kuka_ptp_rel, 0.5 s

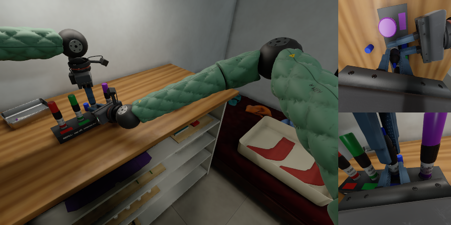R joints 100 13 -113 112 -11 -40 -66, 700 311 56, 53 83 -17, 84 -54 0, 20. L joints 123 56 -119 114 106 -82 166, 699 308 102, 0 -1 -100, -91 -41 0, 23. Torso joints 442. Base. Camera 149 3 436, 80 -1 -59, -1 -100 0

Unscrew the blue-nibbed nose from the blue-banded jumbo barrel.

R: GRIP(0.5)
L: PTP_REL {A1 -1.13, A2 0.23, A3 1.42, A4 0.02, A5 -0.69, A6 -0.83, A7 -18.61}
L: GRIP(38.4)
